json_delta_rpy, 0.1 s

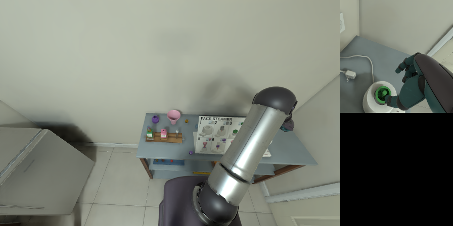R 469 -552 237, 28 -10 -96, -18 -98 5, 37, tips 15 11 124, 15 83 126, 6 44 74, -10 40 66, -22 39 60. Base. Head 0 49. Camera 21 151 875, 66 0 -75, 0 -100 0

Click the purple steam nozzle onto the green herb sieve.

{"arm": {"position": {"x": 8.8, "y": 12.1, "z": 18.4}, "rotation": {"roll": -0.7, "pitch": -0.5, "yaw": 1.9}, "grip": 0.40}}
